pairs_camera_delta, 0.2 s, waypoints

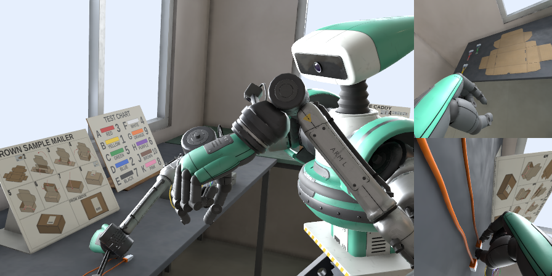R -249 318 1423, 31 45 84, -88 -21 44, 2, tips 13 35 125, 15 61 126, 6 43 74, -10 40 67, -21 39 59. L -14 115 768, -12 94 32, 97 4 22, 9, tips 15 -30 124, 16 -64 125, 6 -43 74, -10 -40 66, -22 -39 60. Base. Camera 635, 6 -98 -21

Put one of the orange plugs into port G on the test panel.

R: position x=+1 y=+3 z=+2 rotation rx=-0.3 ry=+0.1 rz=-0.3 grip=-2 thumb thumb_x=+2 thumb_y=+6 thumb_z=-2 index index_x=+1 index_y=-6 index_z=-2 middle middle_x=+0 middle_y=+0 middle_z=+1 ring ring_x=+0 ring_y=+0 ring_z=-1 little little_x=-1 little_y=+0 little_z=+0 | L: position x=-1 y=+0 z=+0 grip=+1 thumb thumb_x=+0 thumb_y=+0 thumb_z=+0 index index_x=-1 index_y=-1 index_z=+0 middle middle_x=+0 middle_y=+0 middle_z=+0 ring ring_x=+0 ring_y=+0 ring_z=+0 little little_x=+0 little_y=+0 little_z=+0 | base forward=+0 left=+0 turn_left=+0.0
